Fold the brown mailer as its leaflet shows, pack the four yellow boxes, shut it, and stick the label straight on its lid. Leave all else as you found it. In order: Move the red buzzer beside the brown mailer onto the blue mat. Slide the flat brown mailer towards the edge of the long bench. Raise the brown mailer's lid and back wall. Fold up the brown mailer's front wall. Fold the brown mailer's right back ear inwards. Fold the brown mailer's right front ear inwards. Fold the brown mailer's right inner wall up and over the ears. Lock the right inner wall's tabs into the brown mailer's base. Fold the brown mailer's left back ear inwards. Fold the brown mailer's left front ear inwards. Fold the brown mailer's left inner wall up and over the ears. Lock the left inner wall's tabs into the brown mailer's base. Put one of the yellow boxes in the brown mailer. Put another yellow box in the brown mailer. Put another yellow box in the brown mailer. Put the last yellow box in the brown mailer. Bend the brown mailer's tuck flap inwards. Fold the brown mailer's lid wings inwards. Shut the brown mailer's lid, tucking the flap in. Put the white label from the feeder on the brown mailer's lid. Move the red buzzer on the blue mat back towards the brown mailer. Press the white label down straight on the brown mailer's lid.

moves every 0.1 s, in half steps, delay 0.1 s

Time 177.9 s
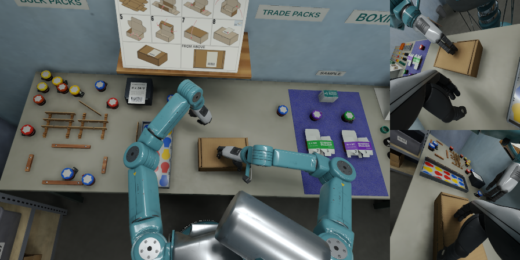C567 R547755324509599491422513561083t515498624i521596625m504596625e633715304 L510744370476590536418461541025t516475624i521436625m504434625e463710313

R542460530508480501500t500513500i500487500m500487500 L428504508520528519500t500498500i500502500m500501500
R559466541510472502500t500513500i500487500m500488500 L428506508519528518500t500499500i500499500
R567474548511468504500t500512500i500488500m500488500 L427506510519526518500t500499500i500499500
R570480552511466504500t500510500i500488500m500488500 L429506510520526519500
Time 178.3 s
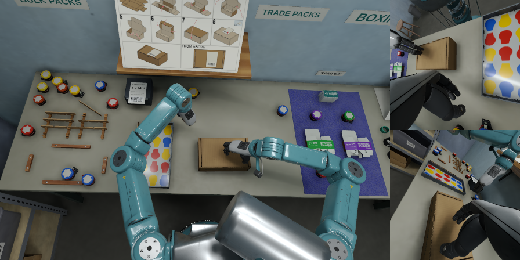C567 R555748330509600497415509551057t515511624i521583625m504583625e640710302 L495744373474580554433445550022t515473624i521436625m504435625e452710309

R571480550512466503500t500509500i500495500m500490500 L429504510520528519500m500499500
R569482549514468503500t500502500i500495500m500496500 L427506510520528519500
R562484544512470503500t500502500m500498500 L425506511519528518500
R547488534507476503500t501500500i500499500 L425506509519528518500
